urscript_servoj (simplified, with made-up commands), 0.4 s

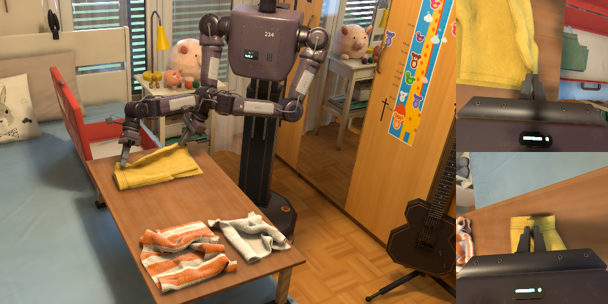R joints 23 -8 35 83 -8 -67 24, 639 -384 822, 62 1 -79, -63 -60 -50, 6. L joints 28 -9 -55 81 -52 -64 69, 399 -236 824, 21 -44 -87, -71 -69 17, 3. Torso joints 721. Base. Camera 2005 346 1751, -85 -20 -49, -27 96 6
right: servoj([0.4023, -0.1338, 0.6187, 1.4567, -0.1326, -1.1646, 0.4166])
right: rq_move(241)
left: servoj([0.4845, -0.1504, -0.9594, 1.4144, -0.9111, -1.1124, 1.2121])
left: rq_move(249)
set_torso([0.721])
set_base([0.000, 0.000, 0.0000])

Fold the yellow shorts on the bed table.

right: servoj([0.3943, -0.1336, 0.6553, 1.4405, -0.1575, -1.1424, 0.4036])
right: rq_move(238)
left: servoj([0.4900, -0.1283, -1.0415, 1.3835, -0.8048, -1.0571, 1.1810])
left: rq_move(253)
